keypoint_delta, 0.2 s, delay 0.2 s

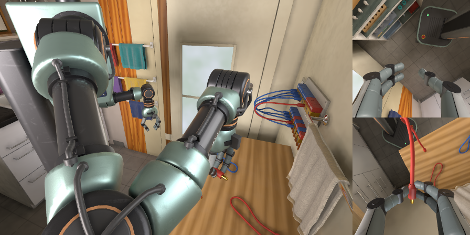R 101 366 339, 0 100 0, 70 0 72, 9, tips 0 -12 143, 12 14 146, -12 15 146. L -160 593 889, 0 100 0, -91 0 -42, 29, tips 0 24 146, 12 -23 147, -12 -23 146. Base. Camera 1523, -1 51 86, 100 2 0

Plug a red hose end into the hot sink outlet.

R498499498506500507493500494t500530481i500474487m500471486 L499499499504501502495501499t500500500i500500500m500500500 B540541571
